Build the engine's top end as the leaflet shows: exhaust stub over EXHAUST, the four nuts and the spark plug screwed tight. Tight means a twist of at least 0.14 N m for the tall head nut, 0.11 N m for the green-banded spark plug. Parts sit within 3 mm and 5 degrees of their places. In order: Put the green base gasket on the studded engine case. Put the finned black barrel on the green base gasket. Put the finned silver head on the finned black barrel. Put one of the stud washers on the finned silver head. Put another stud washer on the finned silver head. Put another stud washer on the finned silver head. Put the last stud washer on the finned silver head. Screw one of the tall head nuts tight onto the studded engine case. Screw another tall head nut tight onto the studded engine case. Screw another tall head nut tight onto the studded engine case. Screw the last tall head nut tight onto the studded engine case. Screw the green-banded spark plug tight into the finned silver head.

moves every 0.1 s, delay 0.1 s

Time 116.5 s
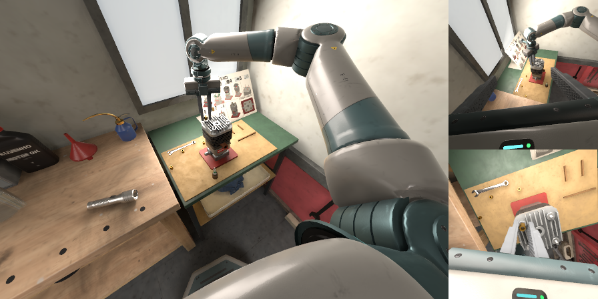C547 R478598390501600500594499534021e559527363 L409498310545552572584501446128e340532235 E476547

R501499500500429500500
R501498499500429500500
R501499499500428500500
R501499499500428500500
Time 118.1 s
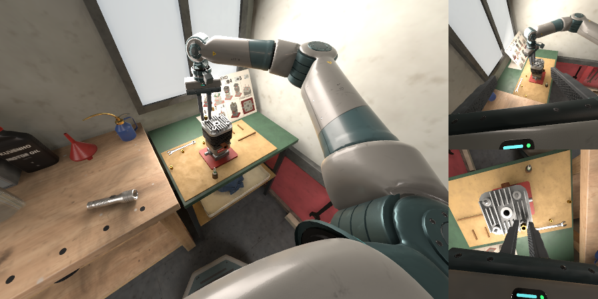C547 R478598390500600500408500461021e560535364 L409498310545552572584501446128e340532235 E476547

R501499499
hold
R501499499500499500500
hold
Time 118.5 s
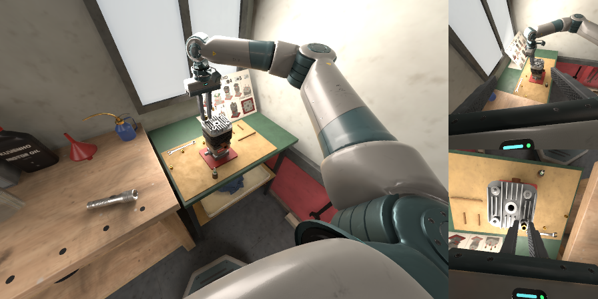C547 R478598390500600500415500447021e560536364 L409498310545552572584501446128e340532235 E476547

hold
hold
R501499499500500500485
R500499498500504500500
R501499499500523500500e497497500
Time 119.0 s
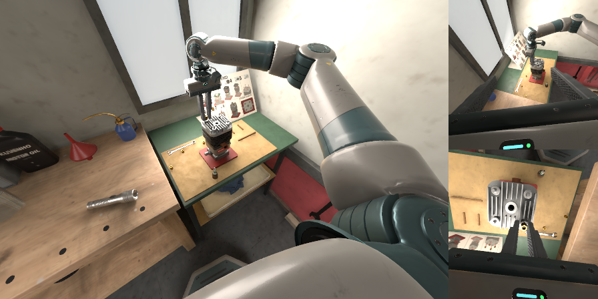C547 R478598390500600499415499447012e560536364 L409498310545552572584501446128e340532235 E476547

R501499499500544500500
R501499499500560500500
R501500499500568500500
R501500499500570500500e498493499
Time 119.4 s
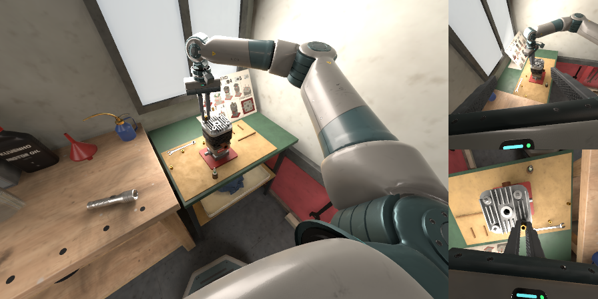C547 R478598390500600500400500492012e560535364 L409498310545552572584501446128e340532235 E476547

R501500499500571500500
R501500499500571500500
R501500499500572500500
R501500499500572500500
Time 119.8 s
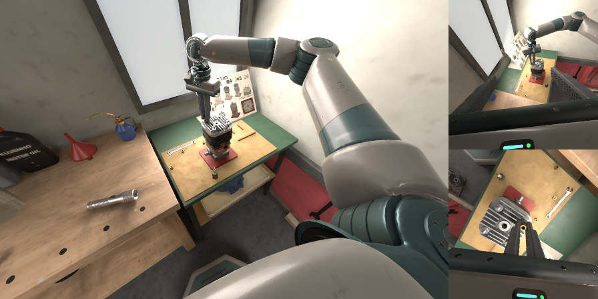C547 R478598390500600500425500566012e560532364 L409498310545552572584501446128e340532235 E476547

R501500499500572500500
R501500499500571500500e497494499
R501500499500571500500
R501500499500571500500
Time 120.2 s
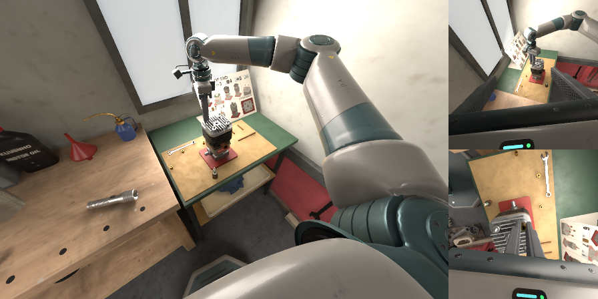C547 R478598390500600500496500600012e559530363 L409498310545552572584501446128e339532235 E476547

R501500499500571500500e498492498
R501500499500572500500
R501500499500572500500
R501500499500572500500
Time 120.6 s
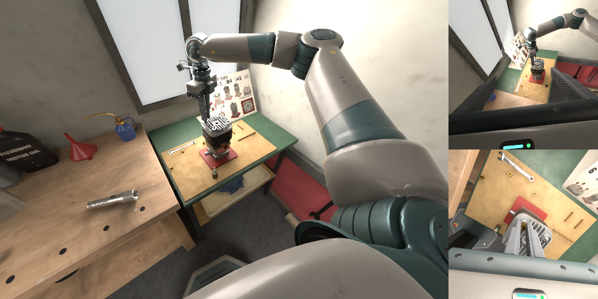C547 R478598390500600500569500572012e559527363 L409498310545552572584501446128e340532235 E476547

R501500499500571500500
R502500500500571500500e496491498
R502500500500571500500
R502500500500572500500
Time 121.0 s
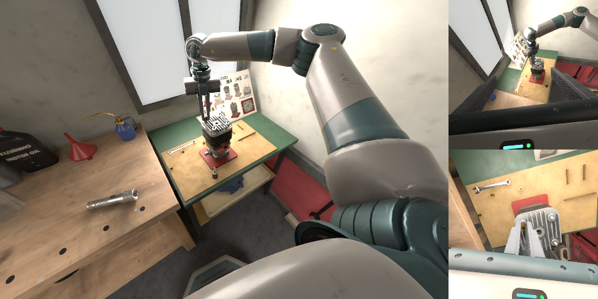C547 R478598390500600500600500501012e559524362 L409498310545552572584501446128e340532235 E476547

R502500499500572500500
R501500499500572500500
R501500499500571500500
R501500499500571500500e494488497
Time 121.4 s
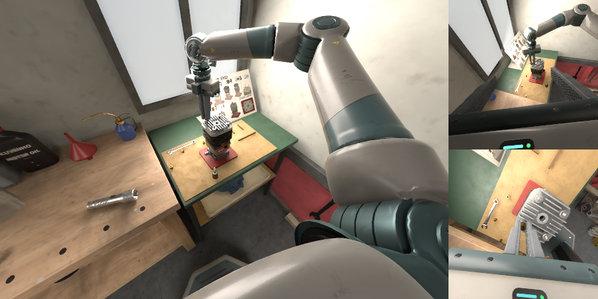C547 R478598390500600500569500428012e558521361 L409497310545552572584501446128e340532235 E476547

R502500499500568500500
R502500499500549500500
R502500499500528500514
R502500500500511500509
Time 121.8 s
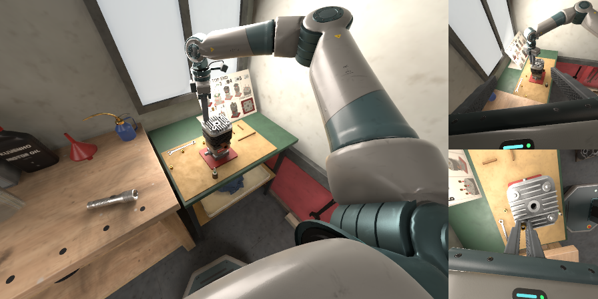C547 R478598390500600500509500400012e558518360 L409498310545552572584501446128e340532235 E476547

R501499500500500500500
R501498500500478500500
R500498499500456500500
R501499499500439500500
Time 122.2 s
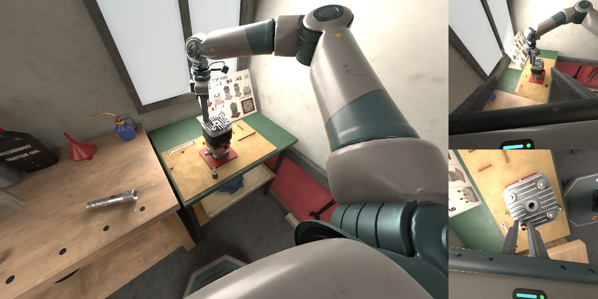C547 R478598390500600500516500401021e558519361 L409498310545552572584501446128e340532235 E476547

R501499499500432500500
R501499499500430500500
R502500499500429500500
R502499500500429500500e498510503
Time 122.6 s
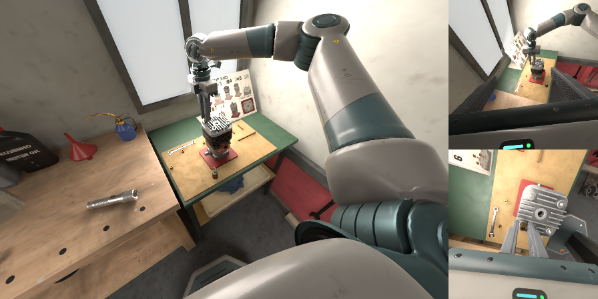C547 R478598390500600500579500438021e558523362 L409498310545552572584501446128e340532235 E476547

R501499499500429500500
R501499499500429500500
R501499499500428500500
R501500499500428500500
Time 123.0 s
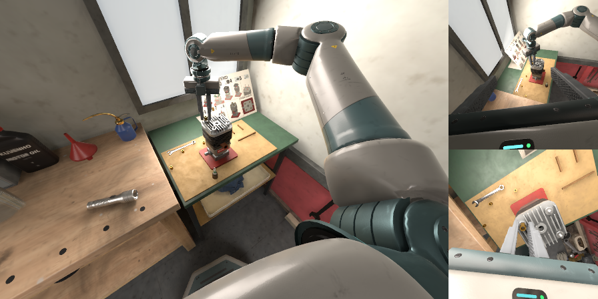C547 R478598390501600500599499514021e559526362 L409498310545552572584501446128e340532235 E476547

R501500499500428500500e499509502
R501499500500429501500
R501499499500429501500
R501499499500429500500
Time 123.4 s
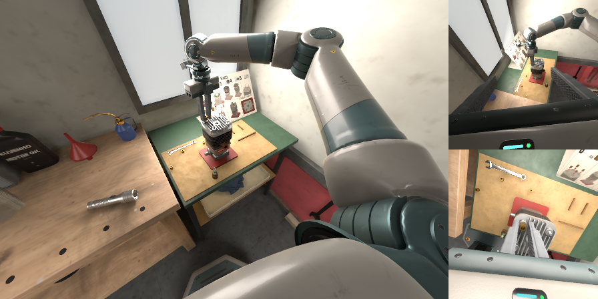C547 R478598390500600500558500581021e560529363 L409498310545552572584501446128e340532235 E476547

R501500499500428500500
R501499500500428500500e498505501
R501499499500429500500
R501499499500429500500
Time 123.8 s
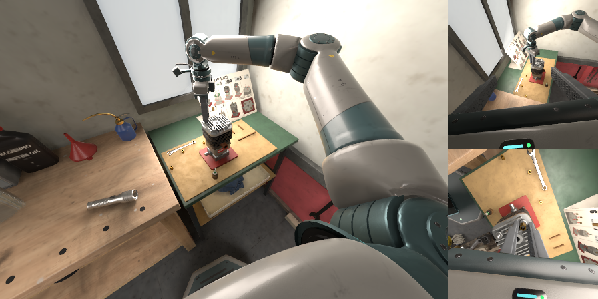C547 R478598390500600500482500598021e560531363 L409498310545552572584501446128e340532235 E476547

R501499499500429500500
R501500499500428500500
R501499500500428500500
R501499499500428500500
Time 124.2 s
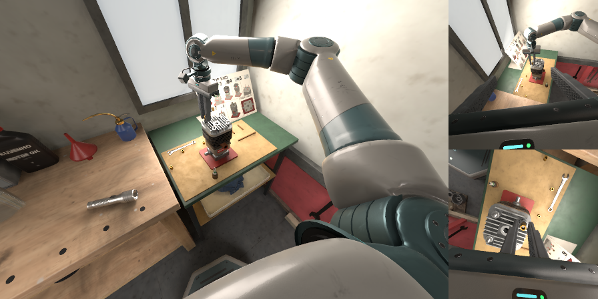C547 R478598390500600500416500555021e560533364 L409498310545552572584501446128e340532235 E476547

R501499499500429500500e497505501
R502499499500429500500
R501499499500432500500
R501499499500451500500
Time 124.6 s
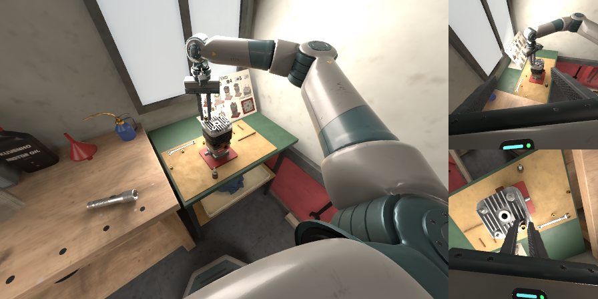C547 R478598390500600500402500478021e560535364 L409498310545552572584501446128e340532235 E476547

R501499499500472500500
hold
hold
hold
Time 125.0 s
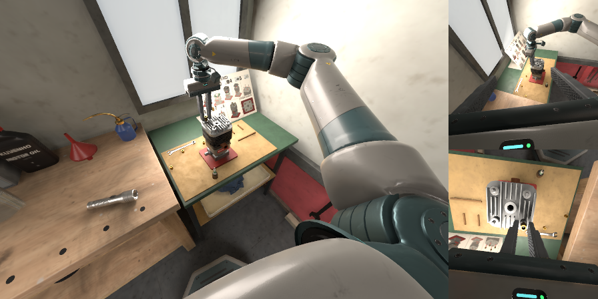C547 R478598390500600499415500447021e560536364 L409498310545552572584501446128e340532235 E476547

hold
R501500499500501500485
R501500499500505500500
R501500499500523500500
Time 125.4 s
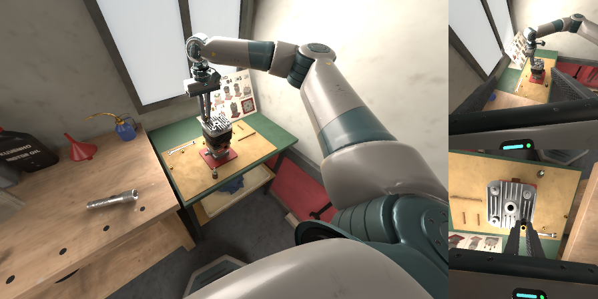C547 R478598390500600499415500448012e560536364 L409498310545552572584501446128e340532235 E476547

R501500499500544500500
R501500499500560500500e499494499
R501500500500568500500
R501500500500570500500
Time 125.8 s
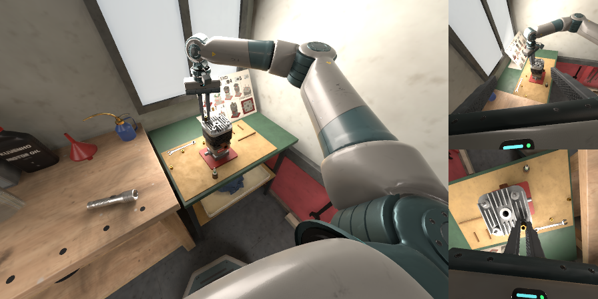C547 R478598390500600500400500502012e560534364 L409498310545552572584501446128e340532235 E476547

R501500500500571500500
R501500499500571500500
R501500499500571500500
R501500499500572500500e498493499
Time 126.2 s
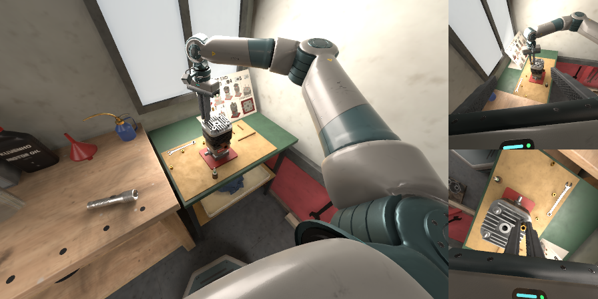C547 R478598390500600500432500573012e560533364 L409498310545552572584501446128e340532235 E476547

R501500499500572500500
R501500499500572500500
R501500499500571500500
R501500499500571500500
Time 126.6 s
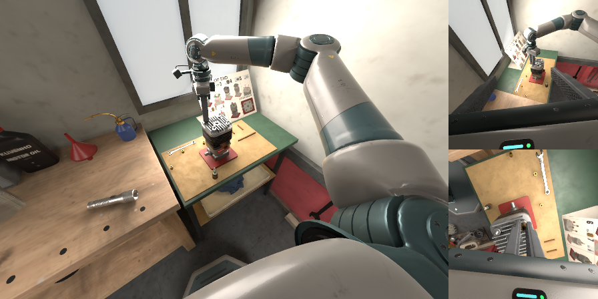C547 R478598390500600500506500600012e560530363 L409498310545552572584501446128e340533235 E476547

R501500499500571500500e495493499
R501500499500572500500
R501500499500572500500
R501500499500572500500
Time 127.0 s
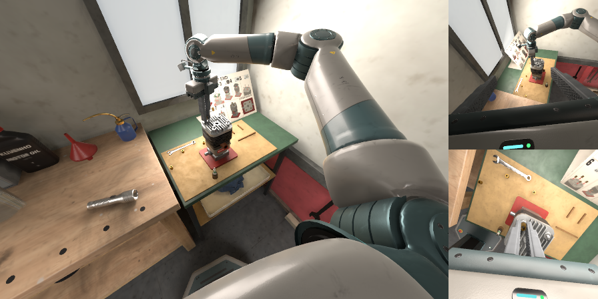C547 R478598390500600500576500565012e559528363 L409498310545552572584501446128e340532235 E476547

R501500499500571500500
R501500500500571500500e495491498
R501500500500571500500
R501500500500571500500
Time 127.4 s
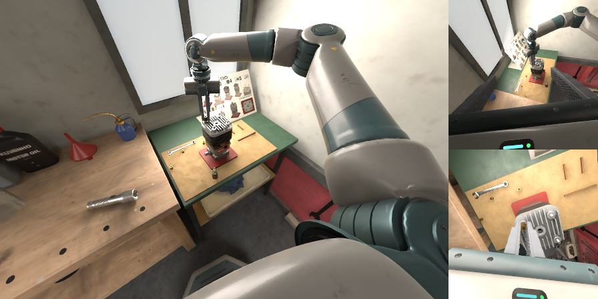C547 R478598390500600500600500490012e559525362 L409498310545552572584501446128e340532235 E476547

R501500499500572500500
R501500499500572500500
R501500499500572500500e494490498
R501500499500571500500
